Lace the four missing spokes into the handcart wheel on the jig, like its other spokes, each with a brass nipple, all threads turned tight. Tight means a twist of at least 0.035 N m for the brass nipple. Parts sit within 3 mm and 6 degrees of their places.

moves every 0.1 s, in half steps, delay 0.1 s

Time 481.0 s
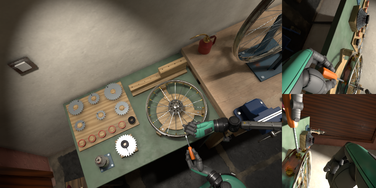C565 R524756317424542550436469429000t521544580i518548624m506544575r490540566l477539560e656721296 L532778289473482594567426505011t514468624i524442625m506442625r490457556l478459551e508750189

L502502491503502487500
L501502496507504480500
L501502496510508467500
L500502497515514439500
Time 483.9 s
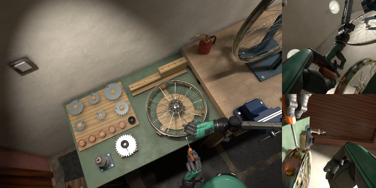C565 R524756317424542550436469429000t521544580i518548624m506544575r490540566l477539560e656721296 L532779287481477595450586510011t514468624i524442625m506442625r490457556l478459551e531760178

Le459490507
Le462490510
Le463488513
Le464486514
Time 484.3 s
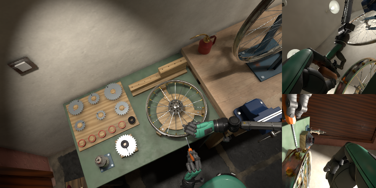C565 R524756317424542550436469429000t521544580i518548624m506544575r490540566l477539560e656721296 L532779287481477595450586511011t515468624i524442625m506442625r490457556l478459551e523758179

hold
L500500500
hold
hold
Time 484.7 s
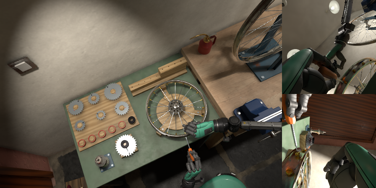C565 R524756317424542550436469429000t521544580i518548624m506544575r490540566l477539560e656721296 L532779287481477595450586511011t515468624i524442625m506442625r490457556l478459551e518756181

L499498502500504500500
L496498505501508498500
hold
hold
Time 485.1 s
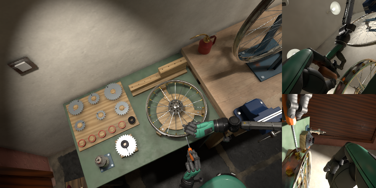C565 R524756317424542550436469429000t521544580i518548624m506544575r490540566l477539560e656721296 L531779288483477596451586512011t515468624i524442625m506442625r490457556l478459551e518756182

hold
L502500501499500502500
L503500503499500504500
L500500503500500503500
L499500502501500498500
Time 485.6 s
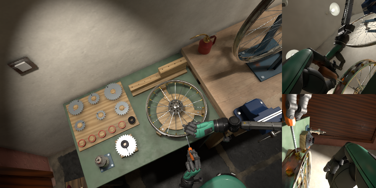C565 R524756317424542550436469429000t521544580i518548624m506544575r490540566l477539560e656721296 L532779288484477596449585512011t515468624i524442625m506442625r490457556l478459551e518756182

L500498500
L500498500499500502500
L500498500499498504500
L500498500499498504500
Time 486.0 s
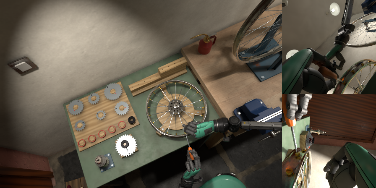C565 R524756317424542550436469429000t521544580i518548624m506544575r490540566l477539560e656721296 L532779288484477596449585512011t515468624i524442625m506442625r490457556l478459551e518756183

L500498500499500502500
L499498502500502497500
hold
L500500503500500500500
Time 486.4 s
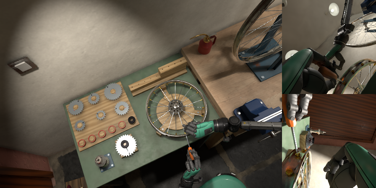C565 R524756317424542550436469429000t521544580i518548624m506544575r490540566l477539560e656721296 L531779289484477596449585512011t515468624i524442625m506442625r490457556l478459551e517756182

L500500503500498506500
L499498502498496511500e484494497
L497498503494496519500
L497498503495496522500
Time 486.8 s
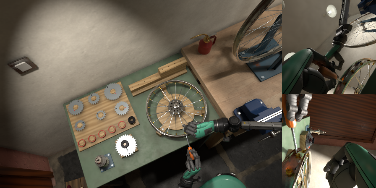C565 R524756317424542550436469429000t521544580i518548624m506544575r490540566l477539560e656721296 L531779289484477596444582510011t515468624i524442625m506442625r490457556l478459551e516755182

L500498503497496516500
L500498503
hold
hold
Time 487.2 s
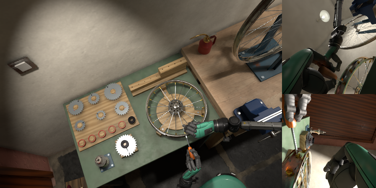C565 R524756317424542550436469429000t521544580i518548624m506544575r490540566l477539560e656721296 L531779289484478596436577507011t515468624i524442625m506442625r490457556l478459551e513754180

hold
L500498500502502491500
L501500498506504481500
L501500498505506478500
L501500498503504481500
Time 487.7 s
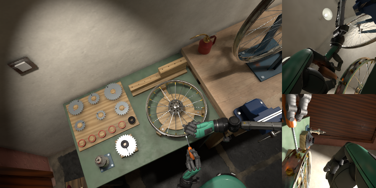C565 R524756317424542550436469429000t521544580i518548624m506544575r490540566l477539560e656721296 L531779289484477596442581510011t515468624i524442625m506442625r490457556l478459551e515755182

L501500498501502490500
Lt504481494i498513495
hold
hold
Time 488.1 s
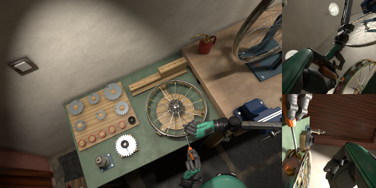C565 R524756317424542550436469429000t521544580i518548624m506544575r490540566l477539560e656721296 L532779289484477596449585512011t515468624i524442625m506442625r490457556l478459551e517756183

L496500499501502498500
L491500498503504497500
hold
hold
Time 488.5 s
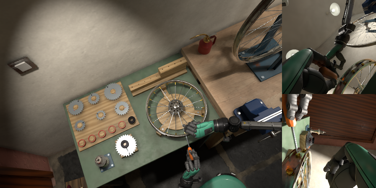C565 R524756317424542550436469429000t521544580i518548624m506544575r490540566l477539560e656721296 L531779288485476596450586513011t516468624i525442625m507442625r490457556l478459551e517755183

hold
L500498500498498499500
L502498501
L502498501498498499500
